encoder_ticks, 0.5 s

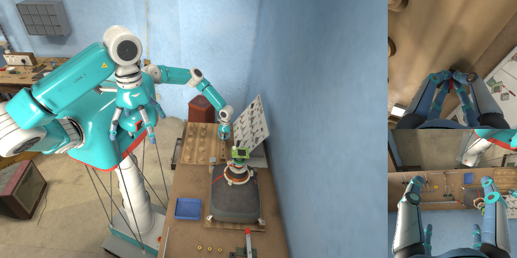R joints 133 68 -86 87 133 -114 -7, 365 -245 1418, 0 0 -100, 48 88 1, 126, tips 0 -73 123, 72 0 123, 0 72 123, -72 0 123. L joints 31 67 -65 73 -99 54 107, 383 526 755, -1 0 -100, -9 100 0, 7, tips 0 10 124, 11 0 125, 0 -10 124, -9 0 124. Torso joints 536. Base. Camera 706 -630 1806, -33 70 -63, 91 42 -1
3565,2820,1073,3036,3557,756,1964,126,0,-73,123,72,0,123,0,72,123,-72,0,123,2404,2809,1305,2877,918,2658,3268,7,0,10,124,11,0,125,0,-10,124,-9,0,124,536,0,0,2048

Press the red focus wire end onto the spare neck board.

3565,2821,1073,3036,3557,756,1964,126,0,-73,123,72,0,123,0,72,123,-72,0,123,2406,2816,1305,2888,919,2663,3267,0,0,0,119,-4,0,117,0,0,117,3,0,117,536,0,0,2048
